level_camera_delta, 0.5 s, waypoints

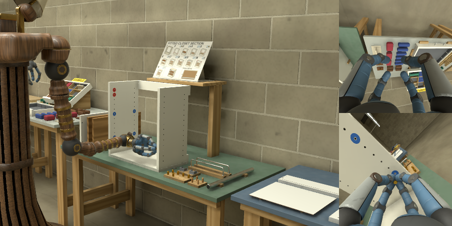R -77 599 2282, 73 0 -68, 0 100 0, 5, tips 0 -12 178, 12 0 178, 0 12 179, -13 0 179. L -1031 263 2932, 11 91 40, -98 15 -8, 49, tips 0 35 179, 35 0 179, 0 -34 179, -35 0 179. Base. Camera 726, 0 16 99, 100 -2 0

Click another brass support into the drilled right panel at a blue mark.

R508500494500500500495t500516490i477500484m499475484r525499483 L500500500501500500501t500500500i500500500m500500500r500500500 B500500500
